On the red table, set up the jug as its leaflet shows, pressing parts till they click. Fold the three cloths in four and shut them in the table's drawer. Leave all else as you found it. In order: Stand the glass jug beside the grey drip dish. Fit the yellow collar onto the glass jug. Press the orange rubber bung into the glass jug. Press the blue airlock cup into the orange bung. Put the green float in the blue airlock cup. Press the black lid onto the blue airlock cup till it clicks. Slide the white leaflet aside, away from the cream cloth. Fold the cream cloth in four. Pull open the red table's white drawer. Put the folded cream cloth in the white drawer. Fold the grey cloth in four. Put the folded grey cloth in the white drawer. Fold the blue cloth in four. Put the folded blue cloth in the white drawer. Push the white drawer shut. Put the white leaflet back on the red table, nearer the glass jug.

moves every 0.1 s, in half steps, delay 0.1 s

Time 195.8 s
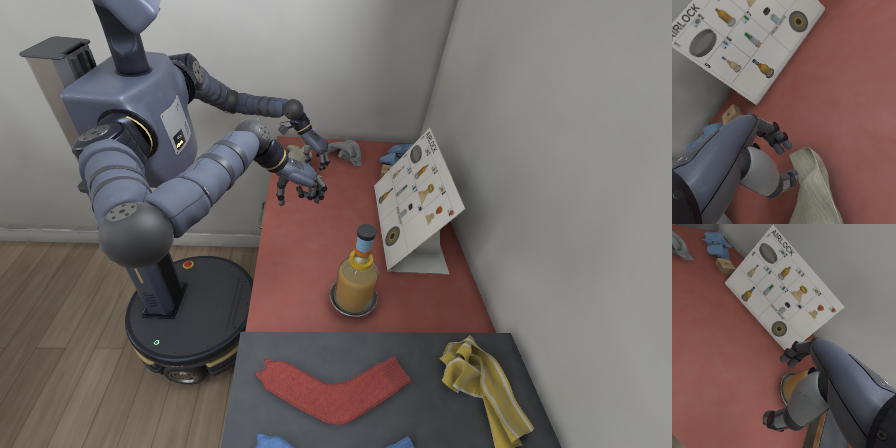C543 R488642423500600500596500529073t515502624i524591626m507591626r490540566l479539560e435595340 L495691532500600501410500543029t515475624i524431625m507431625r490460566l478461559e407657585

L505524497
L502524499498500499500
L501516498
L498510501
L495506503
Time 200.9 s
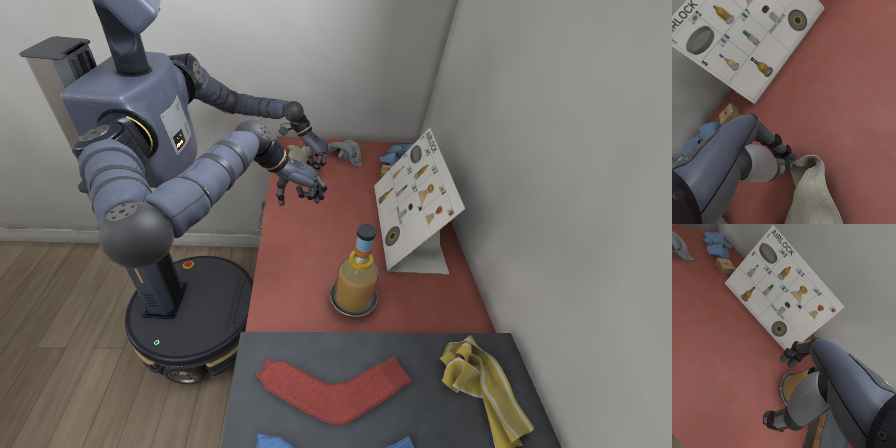C543 R488642423500600500596500529073t515502624i524591626m507591626r490540566l479539560e435595340 L495692532500600500410500543000t513458625i522450626m507451625r490457556l478458551e407657585

L500468500
L500472500
L500484500
L500494500
hold
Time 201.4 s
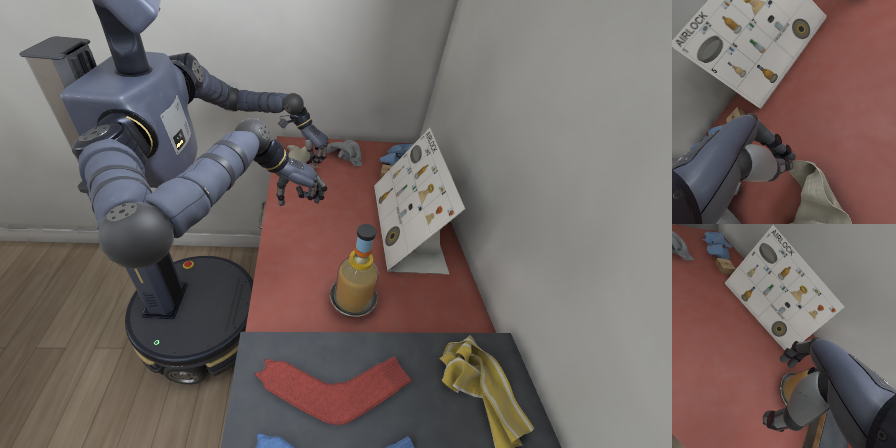C543 R488642423500600500596500529073t515502624i524591626m507591626r490540566l479539560e435595340 L495685532500600499410500543000t513458625i522450626m507451625r490457556l478458551e408655586

R500500500
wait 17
L499488498
L499478496499500498500
L499472496499500496500
L498470493497500495500
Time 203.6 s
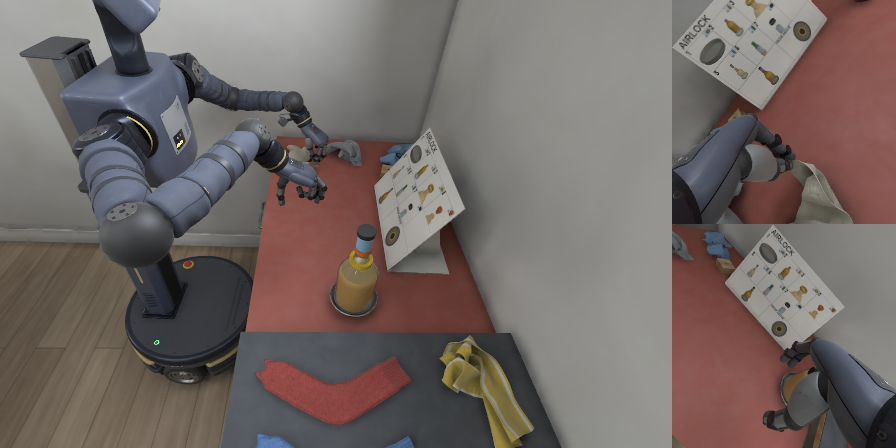C543 R488642423500600500596500529073t515502624i524591626m507591626r490540566l479539560e435595340 L495683532501600499410501543000t513458625i522450626m507451625r490457556l478458551e409654586

L498466493497500495500
L498464493497500495500e504500499
L499462491497500495500
L499460489497500495500
L501456490498500493500
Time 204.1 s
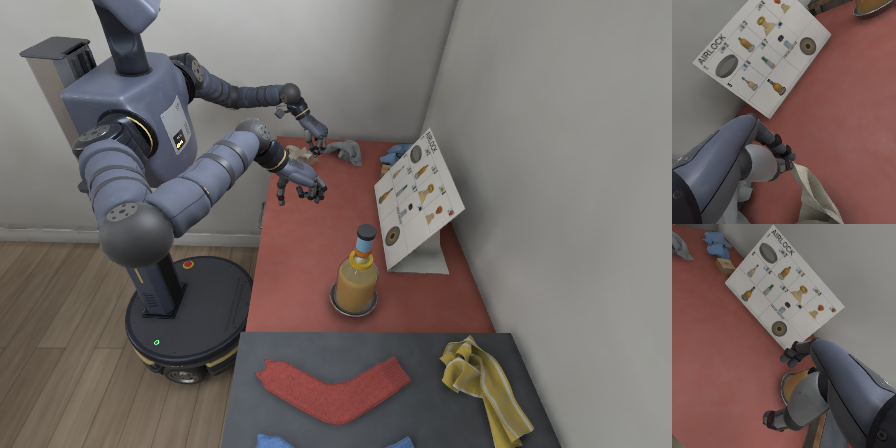C543 R488642423500600500596500529073t515502624i524591626m507591626r490540566l479539560e435595340 L495674530505600497410506543000t513458625i522450626m507451625r490457556l478458551e410654587

L499456489496500493500
L499454489496502493500
L500454487498500493500
L500452485498500493500
L501452484495500494500
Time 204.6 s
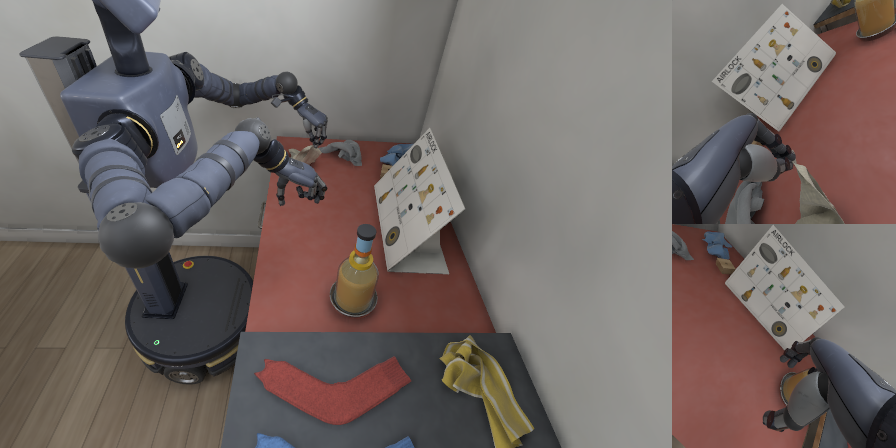C543 R488642423500600500596500529073t515502624i524591626m507591626r490540566l479539560e435595340 L495661527512599494411513543000t513458625i522450626m507451625r490457556l478458551e413651587

L501450484496500493500
L501450482496500493500
L502450480496500493500
L503450478496500493500
L503452476496500493500
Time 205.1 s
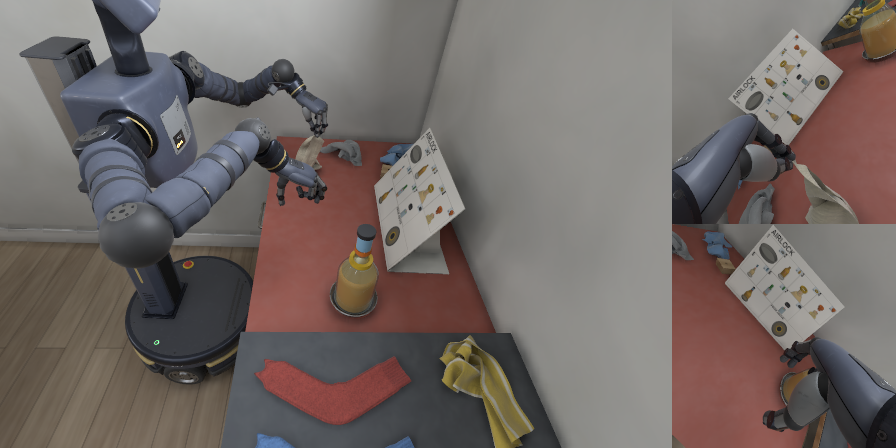C543 R488642423500600500596500529073t515502624i524591626m507591626r490540566l479539560e435595340 L496648522519598491412521543000t513458625i522450626m507451625r490457556l478458551e420650586

L504454474496500493500
L506456475496500493500
L506458473496500493500
L505460470496500493500
L505462470496500493500
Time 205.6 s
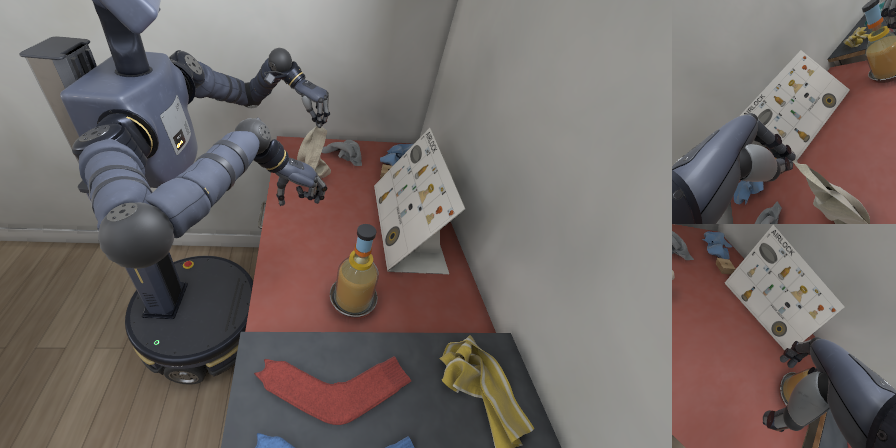C543 R488642423500600500596500529073t515502624i524591626m507591626r490540566l479539559e435595340 L497636515526596487414528542000t513458625i522450626m507451625r490457556l478458551e429648582

L506466466496500493500
L506470466498500493500
L506472466498500493500
L506474466496500493500
L506478468495500494500
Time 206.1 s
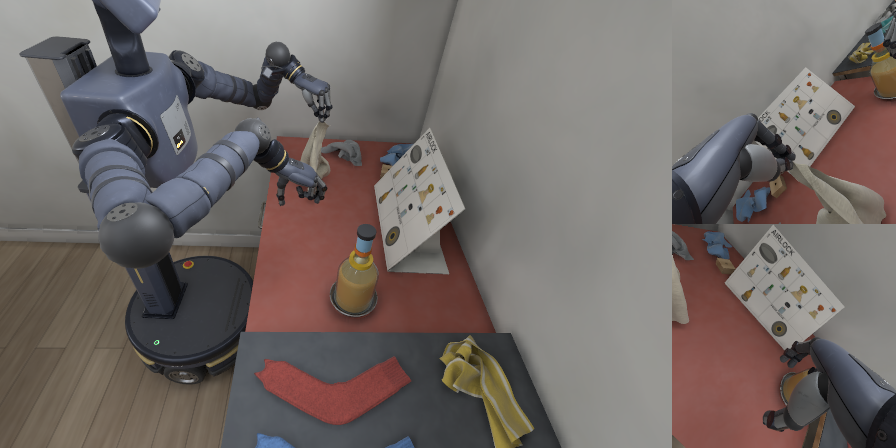C543 R488642423500600500596500529073t515502624i524591626m507591626r490540566l479539559e435595340 L499626506532594485416535541000t513458625i522450626m507451625r490457556l478458551e439646576

L505480470497500495500
L505482470497500495500
L504484472497500495500
L503486476499500496500
L502488480499500496500
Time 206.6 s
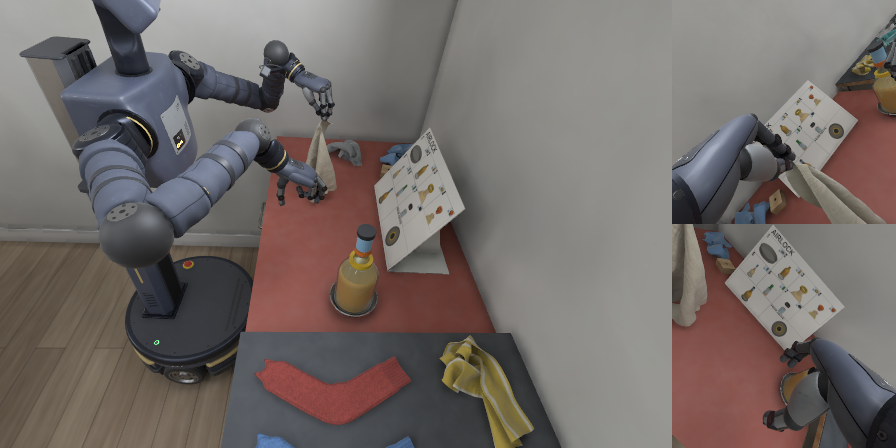C543 R488642423500600500596500529073t515502624i524591626m507591626r490540566l479539560e435595340 L501621497536592482418540540000t513458625i522450626m507451625r490457556l478458551e447645569

L502492488
hold
L500500500
hold
hold
